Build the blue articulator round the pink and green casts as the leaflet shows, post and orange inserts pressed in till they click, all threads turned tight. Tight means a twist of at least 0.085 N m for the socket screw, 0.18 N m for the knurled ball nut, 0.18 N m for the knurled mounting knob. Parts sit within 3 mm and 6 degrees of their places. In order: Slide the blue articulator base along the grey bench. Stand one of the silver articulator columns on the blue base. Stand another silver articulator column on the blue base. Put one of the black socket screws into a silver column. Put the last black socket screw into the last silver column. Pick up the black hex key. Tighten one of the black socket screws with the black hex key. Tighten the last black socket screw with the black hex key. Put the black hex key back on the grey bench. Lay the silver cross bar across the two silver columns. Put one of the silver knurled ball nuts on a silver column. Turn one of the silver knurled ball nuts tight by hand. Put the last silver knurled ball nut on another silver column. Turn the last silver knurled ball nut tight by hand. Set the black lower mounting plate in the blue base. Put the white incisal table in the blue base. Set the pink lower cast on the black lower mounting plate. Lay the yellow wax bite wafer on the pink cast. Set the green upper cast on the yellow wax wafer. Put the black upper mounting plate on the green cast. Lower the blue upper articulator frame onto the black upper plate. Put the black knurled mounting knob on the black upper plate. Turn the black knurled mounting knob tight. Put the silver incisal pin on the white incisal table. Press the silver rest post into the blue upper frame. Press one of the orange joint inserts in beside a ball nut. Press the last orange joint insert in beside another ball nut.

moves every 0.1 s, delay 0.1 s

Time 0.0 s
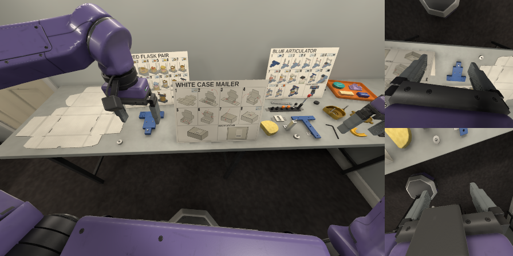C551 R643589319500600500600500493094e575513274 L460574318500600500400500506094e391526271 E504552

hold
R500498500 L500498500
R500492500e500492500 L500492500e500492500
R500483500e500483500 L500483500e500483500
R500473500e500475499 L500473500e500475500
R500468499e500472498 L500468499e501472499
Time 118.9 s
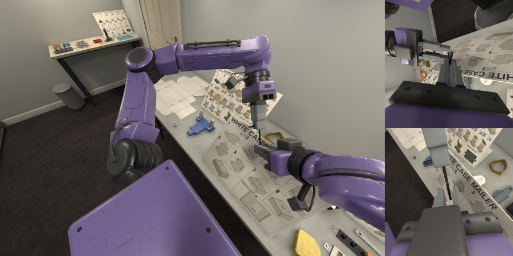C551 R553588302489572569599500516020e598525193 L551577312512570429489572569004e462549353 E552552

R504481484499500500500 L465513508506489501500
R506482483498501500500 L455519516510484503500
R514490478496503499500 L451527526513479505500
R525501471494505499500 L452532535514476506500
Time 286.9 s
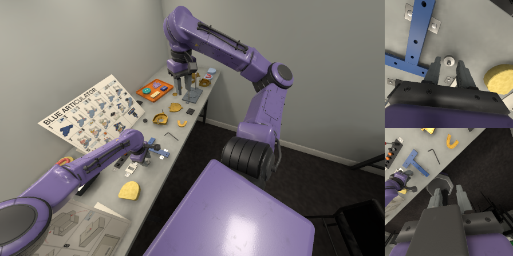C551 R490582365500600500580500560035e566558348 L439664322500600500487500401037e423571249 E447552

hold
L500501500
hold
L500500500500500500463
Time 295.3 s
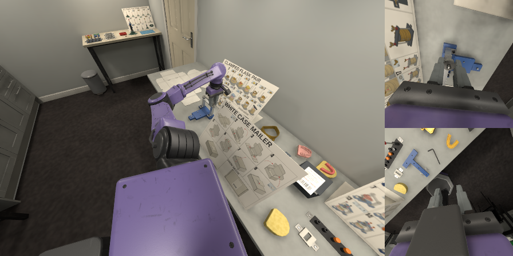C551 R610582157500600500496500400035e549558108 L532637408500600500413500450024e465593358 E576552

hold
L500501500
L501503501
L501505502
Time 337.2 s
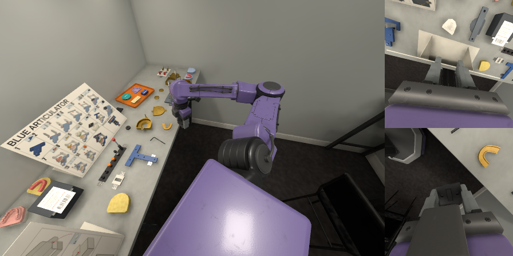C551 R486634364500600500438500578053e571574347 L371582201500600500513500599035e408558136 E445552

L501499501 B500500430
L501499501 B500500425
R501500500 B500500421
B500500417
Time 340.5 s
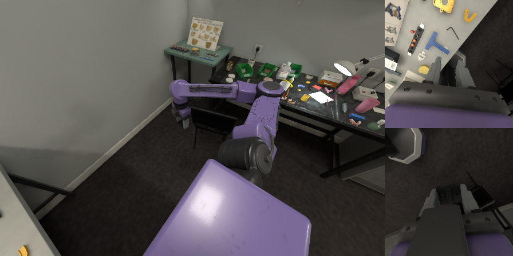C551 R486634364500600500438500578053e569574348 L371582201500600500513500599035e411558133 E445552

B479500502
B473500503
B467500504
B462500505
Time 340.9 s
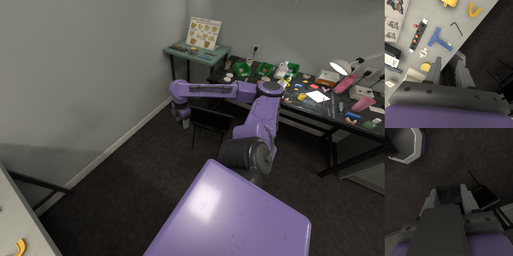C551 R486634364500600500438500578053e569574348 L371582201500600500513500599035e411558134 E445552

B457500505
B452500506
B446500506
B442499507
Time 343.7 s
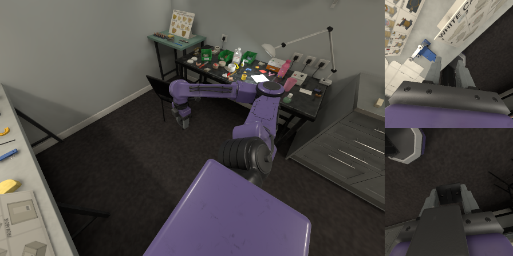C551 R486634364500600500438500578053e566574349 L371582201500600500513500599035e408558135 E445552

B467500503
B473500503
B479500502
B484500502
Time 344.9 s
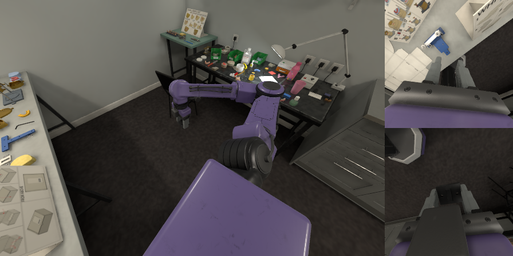C551 R486634364500600500438500578053e571574347 L371582201500600500513500599035e409558136 E445552

R498500499 B506500575
L500500499 B506500580
B507500582
B506500584
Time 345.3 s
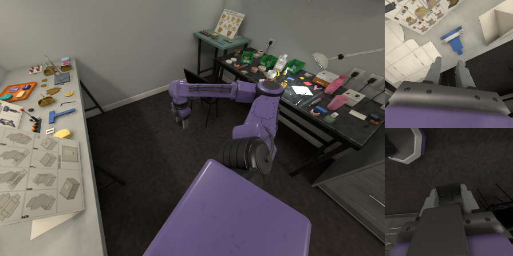C551 R486634364500600500438500578053e568573348 L371582200500600500513500599035e411559133 E445552

B506500582
B506500579
B506500572
B505500565
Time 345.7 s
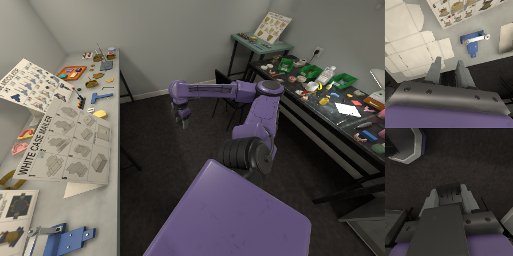C551 R486634364500600500438500578053e568573349 L371582200500600500513500599035e411559134 E445552

B504500555
B504500543
R502500500 L501500501 B503500530
R502500501 B502500517
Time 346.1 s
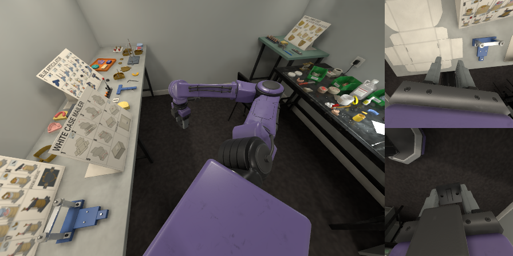C551 R486634364500600500438500578053e568573349 L371582200500600500513500599035e411559134 E445552

L500500503
hold
hold
hold
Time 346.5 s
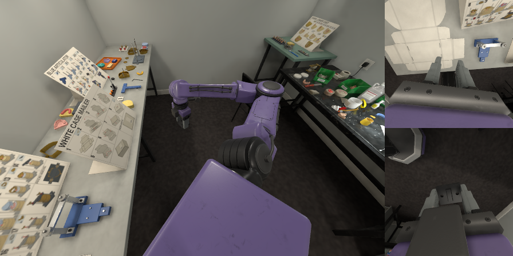C551 R486634364500600500438500578053e568574348 L371582201500600500513500599035e410558134 E445552

hold
E501500
E513500
E536500
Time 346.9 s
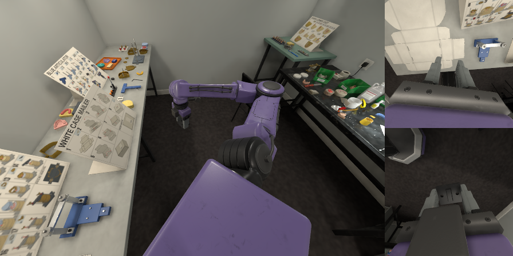C551 R487634364500600500438500579053e569574348 L370582202500600500514500599035e410558135 E446552

E568500
E601500
E629500
E652500
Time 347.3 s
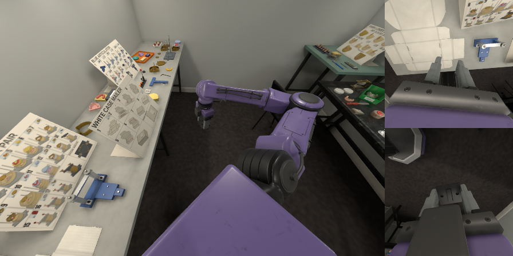C551 R531634361500600500468500595053e603574318 L368582246500600500546500589035e382558170 E465552

E666500
E672500
E668500
E655500
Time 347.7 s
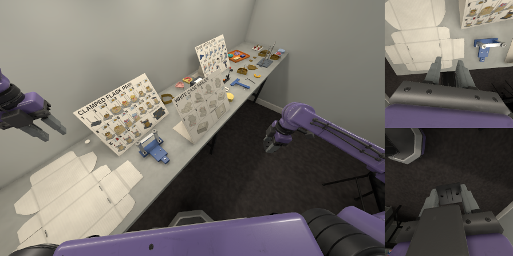C551 R606634312500600500535500594053e635574233 L407582327500600500592500540035e370558258 E504552

E635500
E607500
E574500
hold
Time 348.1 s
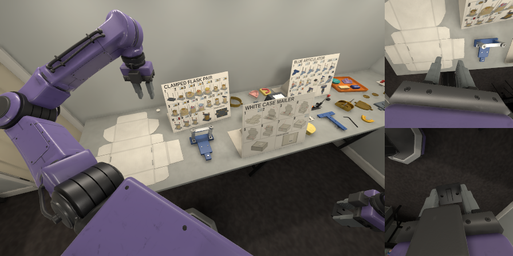C551 R631634252500600500576500566053e619574169 L463582360500600500600500491035e398558318 E533552

hold
hold
hold
hold
hold
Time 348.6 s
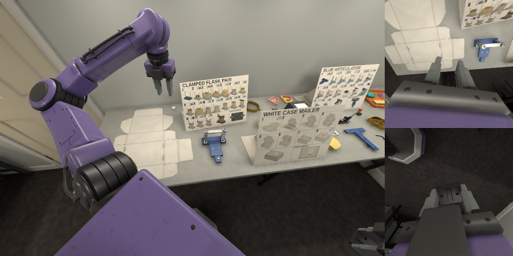C551 R632634244500600500580500560053e615574162 L471582362500600500599500485035e404558324 E537552

hold
R492500508
R484501516500501500500
R471502529501502500500
R462502538501504501500
R455502545502505501500
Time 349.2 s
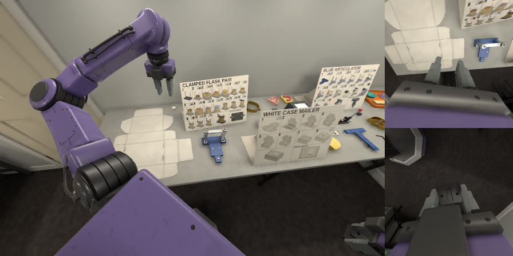C551 R626634250500600500581500559053e618568168 L471582362500600500599500485035e404558324 E537552

R452503548502506502500
R450503549503506502500
R450503549503507502500e508473559
R450502549503507502500e504478561
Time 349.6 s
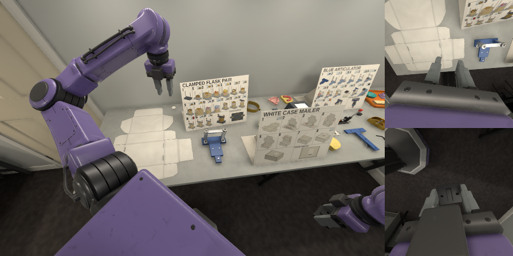C551 R613635263499600501584500554053e622559182 L472582362500600500599500485035e404558324 E537552

R450503549503508502500e500482563
R450503550503508502500e496483563
R450504550504509502500e491486564
R450503550504509502500e486488563
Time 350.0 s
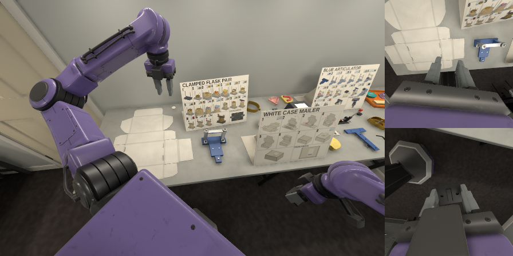C551 R594636282498600504589500546053e621550209 L471582362500600500599500485035e404558324 E537552

R450503550504509502500e483493561
R450504550504509502500e479496560
R450504550504509501500e475499559
R450505550504509501500e471501557
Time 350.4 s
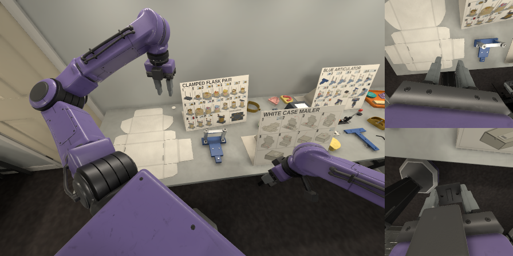C551 R580638296497600507593500537053e617548224 L472582362500600500599500485035e404558324 E537552

R450505550504508501500e467503554
R450505550504508501500e464505551
R451506550503508501500e461508549
R451507550503508501500e459512546
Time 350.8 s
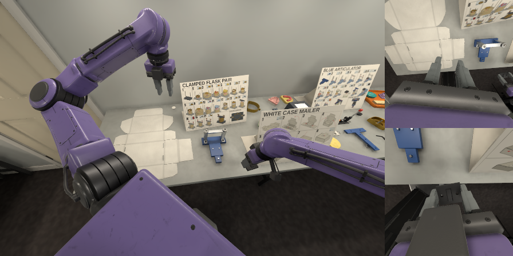C551 R561640314497599511596499527053e603549247 L472582362500600500599500485035e404558324 E537552

R451509549503507501500e456515543
R452513549504507501500e454520540
R454517547504506501500e453524536
R460525540503505501500e457529530
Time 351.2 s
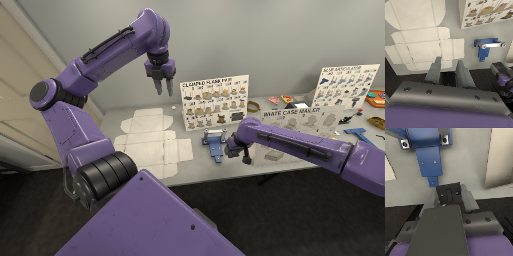C551 R544644331498599514598500519053e587555262 L472582362500600500599500485035e404558324 E537552

R469532531503504500500e463531523
R482533519502503500500
R492529509
R499518503
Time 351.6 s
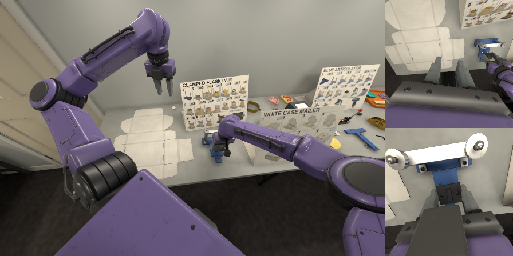C551 R534654340498599516599500514053e577565268 L472582362500600500599500485035e404558324 E537552

hold
hold
R500500500
hold
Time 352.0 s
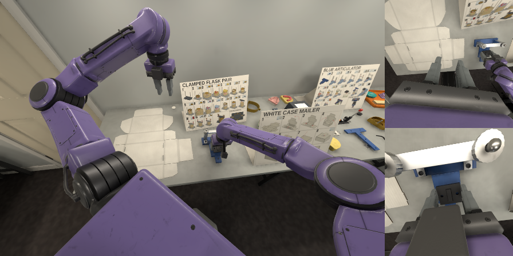C551 R534657341498599517599500514053e576566268 L472582362500600500599500485035e404558324 E537552

R500500501
R499500502500502500500
R497501504500503500500
R496502505500504500500
R496503504
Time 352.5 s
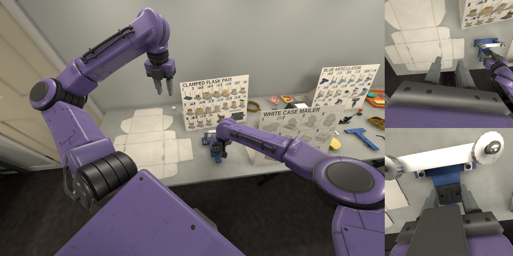C551 R534657342498599517599500512053e575567269 L471582362500600500599500485035e404558324 E537552

R499502503
hold
hold
R500500500
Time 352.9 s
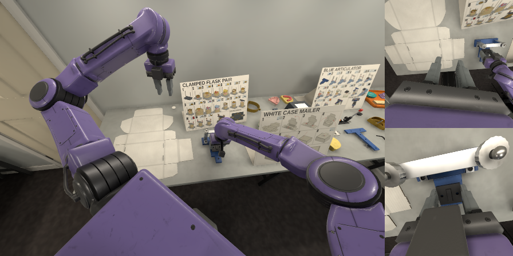C551 R533658343499599517600500510053e574567269 L472582362500600500599500485035e404558324 E537552

hold
hold
R500502500
R500505500
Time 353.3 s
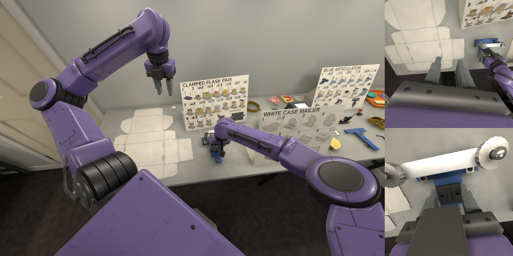C551 R533658343499599517600500510053e574567269 L472582362500600500599500485035e404558324 E537552

R500507500
R500507500
R500507500
R500499500
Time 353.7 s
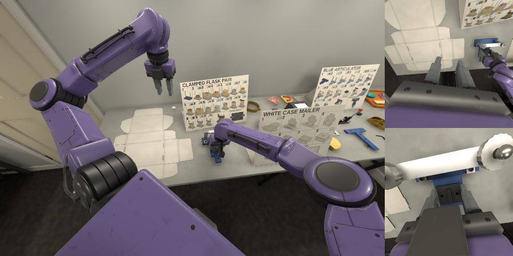C551 R533660343499599517600500510053e573569270 L472582362500600500599500485035e404558324 E537552

hold
R500495500
hold
hold
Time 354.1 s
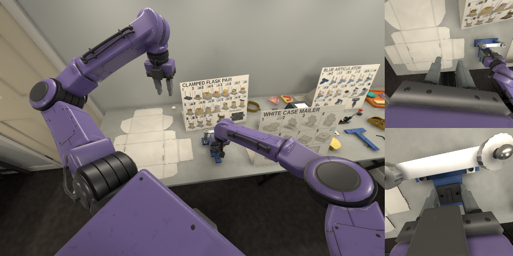C551 R533659343499599517600500510053e573568269 L472582362500600500599500485035e404558324 E537552

hold
R500496500
R500493500
hold
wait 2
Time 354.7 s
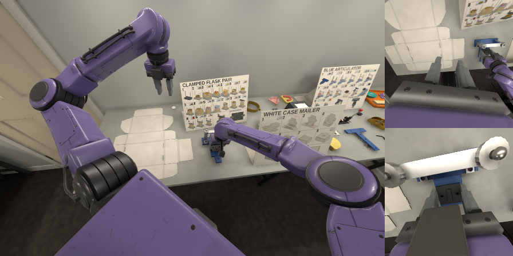C551 R533658343499599517600500510053e573567269 L472582362500600500599500485035e404558324 E537552

hold
R500501500
R500503500
R500506500
R500507500
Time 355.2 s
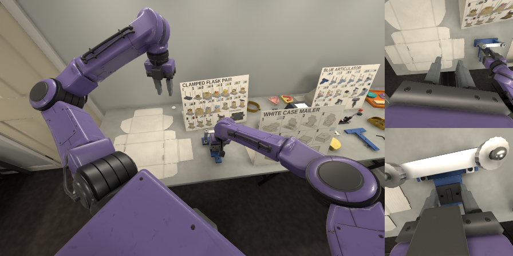C551 R533659343499599517600500510053e573567269 L472582362500600500599500485035e404558324 E537552

R500507500
R500507500
R500500500
hold
